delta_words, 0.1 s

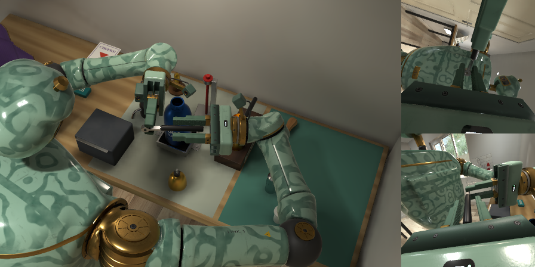R -33 913 679, -100 -1 0, 0 0 100, 34. L -98 913 687, -6 0 -100, 6 -100 0, 17. Base. Camera 1188, 2 81 59, 100 -2 0

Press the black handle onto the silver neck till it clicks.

R left 1 up 1 near 1 tipaway 0 L close 17 B500500500
